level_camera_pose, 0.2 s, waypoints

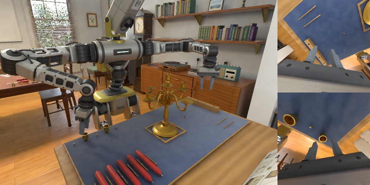R -259 415 638, -20 98 1, -7 0 -100, 43. L 395 303 893, 0 100 0, -99 0 13, 43. Base. Camera 1316, 0 35 94, 100 1 0
R435604409480598501493500400043 L599576473500600500401500513043 B500500500

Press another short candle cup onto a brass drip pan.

R435607410
